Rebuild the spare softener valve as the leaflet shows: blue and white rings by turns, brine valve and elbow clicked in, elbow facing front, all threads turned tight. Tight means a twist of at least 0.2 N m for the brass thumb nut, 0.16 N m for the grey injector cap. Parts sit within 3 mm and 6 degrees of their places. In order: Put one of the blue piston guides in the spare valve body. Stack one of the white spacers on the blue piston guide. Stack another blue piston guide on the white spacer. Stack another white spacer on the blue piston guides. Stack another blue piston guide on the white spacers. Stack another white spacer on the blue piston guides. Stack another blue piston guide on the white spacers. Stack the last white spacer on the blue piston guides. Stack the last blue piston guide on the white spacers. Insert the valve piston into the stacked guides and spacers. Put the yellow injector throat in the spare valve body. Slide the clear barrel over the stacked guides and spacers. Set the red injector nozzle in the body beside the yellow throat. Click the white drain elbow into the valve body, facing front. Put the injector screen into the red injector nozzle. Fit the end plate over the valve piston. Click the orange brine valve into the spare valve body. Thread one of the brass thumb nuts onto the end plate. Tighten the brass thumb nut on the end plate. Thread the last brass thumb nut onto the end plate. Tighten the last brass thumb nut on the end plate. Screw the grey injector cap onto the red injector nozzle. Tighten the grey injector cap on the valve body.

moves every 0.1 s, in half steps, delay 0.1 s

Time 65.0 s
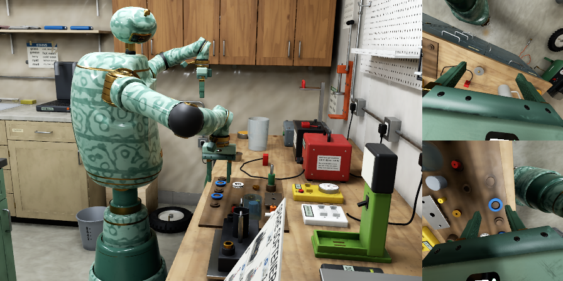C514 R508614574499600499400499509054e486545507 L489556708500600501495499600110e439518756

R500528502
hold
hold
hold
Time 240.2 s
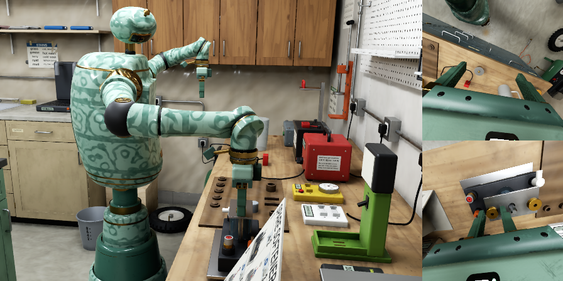C514 R521597479499600500498500600033e449539484 L489556708500600501495499600110e439518756

R500498500498394500500
R500500500500392500500
R500500500500392500500
R500500500500394500500
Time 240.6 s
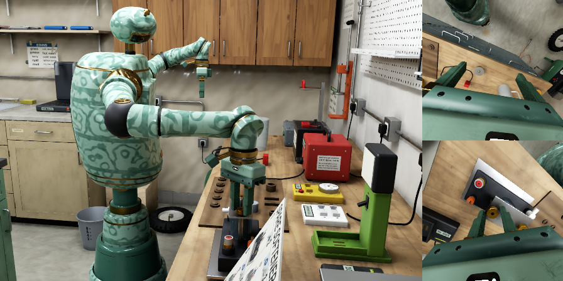C514 R521597478499600500428500569033e449539484 L489556708500600501495499600110e439518756

R500500500500394500500
R498500500500394500500
R498500500500392500500
R500498500500392500500e498496500
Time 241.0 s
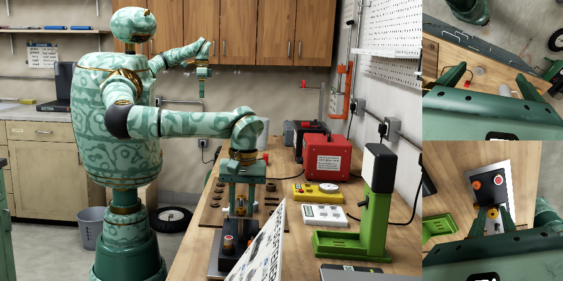C514 R521597478499600500400499498033e449540484 L489556708500600501495499600110e439518756

R500498500500394500500
R500498500500394500500
R500500502500394500500
R498500500500394498500
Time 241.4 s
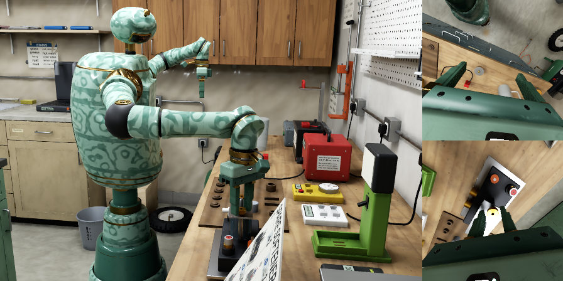C514 R521597478499600500431499428033e450540484 L489556708500600501495499600110e439519756

R498500500500392498500
R500498500500392500500
R500498500500400500500
R500500500500438500500
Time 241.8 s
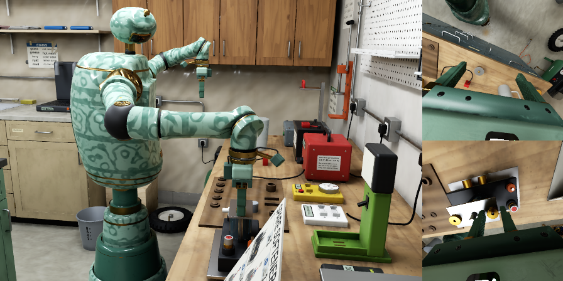C514 R521597479499600500502500400033e449541484 L489556708500600501495499600110e439519756

R500500500500476500500
hold
R498498500500502500484
hold
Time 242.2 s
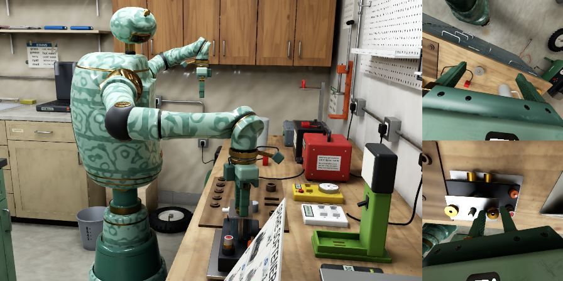C514 R521597479499600500521500402030e449541484 L489556708500600501495499600110e439519756

R498498500500500500500
hold
R498498500500508500500
R498498500500544500490
R498498500500582500500
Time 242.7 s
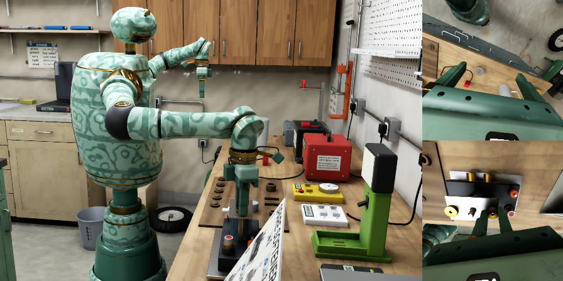C514 R521597478499600500518500402023e449541484 L489556708499600501495499600110e439519756

R498498500500602500500
R500498502500606500500
R500498502500608500500
R498498502500608500500
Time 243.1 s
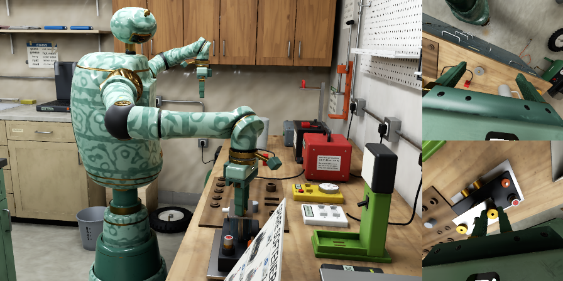C514 R521597478499600500453500412023e449541484 L489556708500600501495499600110e439519756

R498498502500608500500
R500498502500606500500
R500498502500606500500
R500498502500606500500
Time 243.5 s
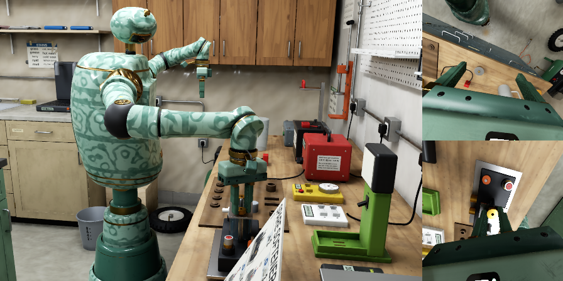C514 R521597478499600500404500472023e449540484 L489556708500600501495499600110e439519756

R500498502500608500500
R500498502500608500500
R500498502500606500500
R500498502500606500500
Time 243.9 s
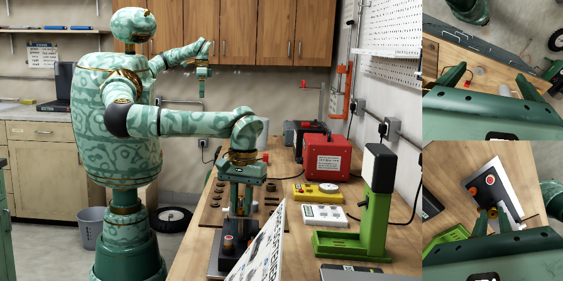C514 R521597478500600500412500548023e449539484 L489556708500600501495499600110e439519756

R500498502500608500500
R500498502500608500500
R500498502500606500500
R502498500500606500500
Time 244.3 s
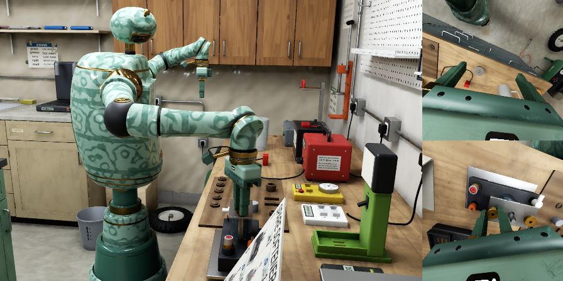C514 R521598478499600500472500596023e449539484 L489556708500600501495499600110e439519756

R502498500500606500500
R502498500500608500500
R500498500500608500500
R500498500500606500500
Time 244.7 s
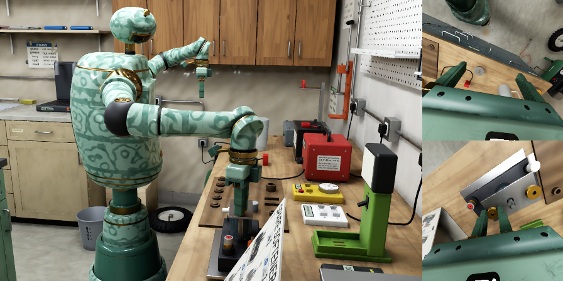C514 R521598478499600500548501588023e449539484 L489556708500600501495499600110e439519756

R500498500500606500500
R500498500500608500500
R500498500500608500500
R500498500500608500500
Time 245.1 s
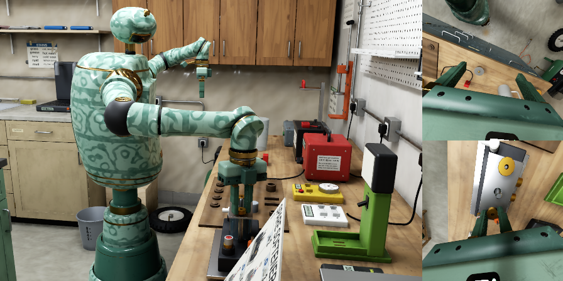C514 R521598479499600500596501529023e449538484 L489556708500600501495499600110e439519756

R500498500500606500500
R500498500500600500500
R500498500500564500500
R500498500500524500500
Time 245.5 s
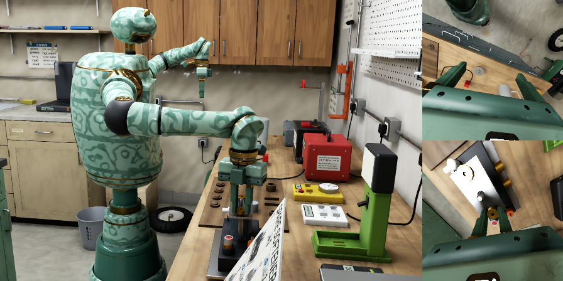C514 R521598479499600500589501454023e449538484 L489556708500600501495499600110e439519756

hold
hold
R500498500500500500510
hold
